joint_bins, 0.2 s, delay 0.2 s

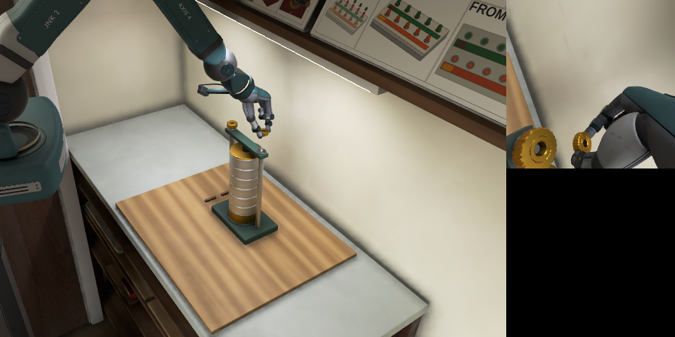R joints -12 37 109 -7 -31, 633 116 267, 18 -28 -94, 81 59 -2, 11, tips 15 30 124, 16 65 125, 7 45 63. Torso joints 876. Base. Camera 242 -935 928, 27 77 -57, 95 -31 3

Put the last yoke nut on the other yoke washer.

140 114 143 126 128 0 128 128 128 128 128 128 128 128 128 128 128 128 128
